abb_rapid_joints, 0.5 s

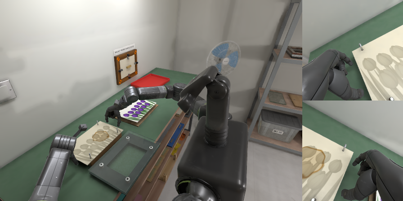R joints 96 43 -82 95 66 -65 59, 611 -148 47, -1 23 -97, 100 1 0, 46, tips 15 5 124, 15 88 126, 6 44 74, -10 40 66, -21 39 59. L joints 100 45 -87 97 66 -63 63, 606 158 46, 1 -22 -98, -100 -2 0, 45, tips 15 -5 124, 15 -88 126, 6 -44 74, -10 -40 66, -21 -39 59. Torso joints 196. Base. Camera 45 434 652, 41 -77 -50, -88 -47 1
T_ROB_R: MoveAbsJ [96.1,43.1,-82.2,95.1,65.9,-64.6,59.4], vmax, fine, tool0;
T_ROB_R: g_MoveTo 45.7;
T_ROB_R: Set_thumb [15.1,5.3,124.5];
T_ROB_R: Set_index [15.0,88.2,125.5];
T_ROB_R: Set_middle [6.5,43.8,74.3];
T_ROB_R: Set_ring [-9.8,40.3,66.0];
T_ROB_R: Set_little [-21.0,39.3,59.3];
T_ROB_L: MoveAbsJ [99.7,44.9,-87.3,97.1,66.2,-63.0,63.0], vmax, fine, tool0;
T_ROB_L: g_MoveTo 45.4;
T_ROB_L: Set_thumb [15.0,-5.3,124.5];
T_ROB_L: Set_index [14.9,-87.7,125.7];
T_ROB_L: Set_middle [6.1,-43.6,74.3];
T_ROB_L: Set_ring [-9.7,-40.3,66.2];
T_ROB_L: Set_little [-21.3,-38.9,59.4];
Set_torso [195.9];
Set_base [0.0,0.0,0.0];

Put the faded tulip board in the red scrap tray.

T_ROB_R: MoveAbsJ [96.3,41.5,-84.0,95.2,64.6,-63.7,62.0], vmax, fine, tool0;
T_ROB_R: Set_thumb [15.0,5.1,124.4];
T_ROB_R: Set_index [15.1,88.4,125.5];
T_ROB_R: Set_middle [6.5,43.8,74.6];
T_ROB_R: Set_ring [-10.6,40.3,66.1];
T_ROB_R: Set_little [-21.5,39.4,59.3];
T_ROB_L: MoveAbsJ [98.8,43.1,-87.6,97.2,64.2,-63.0,65.5], vmax, fine, tool0;
T_ROB_L: g_MoveTo 45.7;
T_ROB_L: Set_thumb [15.0,-5.4,124.5];
T_ROB_L: Set_index [14.9,-87.8,125.6];
T_ROB_L: Set_middle [6.1,-43.9,73.8];
T_ROB_L: Set_ring [-9.7,-40.4,65.8];
T_ROB_L: Set_little [-20.7,-38.9,59.3];
Set_base [-0.1,0.0,0.0];
